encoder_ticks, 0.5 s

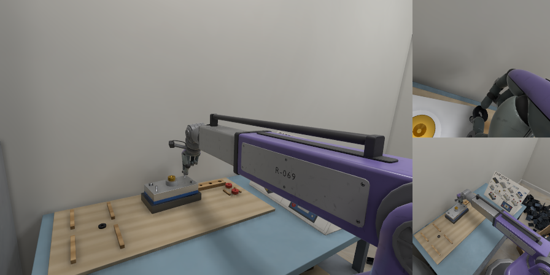R joints -10 86 199 -8 -49 20, 834 136 105, 2 7 -100, 100 -9 1, 1, tips 18 31 104, 18 63 105, 7 32 70, -8 29 64, -17 31 57. Torso joints 709. Base. Camera -63 308 473, 94 -27 -23, -27 -96 4
1935,3028,199,1958,1489,2274,1,18,31,104,18,63,105,7,32,70,-8,29,64,-17,31,57,709,0,0,2048

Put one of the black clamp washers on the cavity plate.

1935,3016,200,1956,1501,2277,0,17,38,100,20,52,98,7,32,70,-9,29,63,-17,31,57,709,0,0,2048
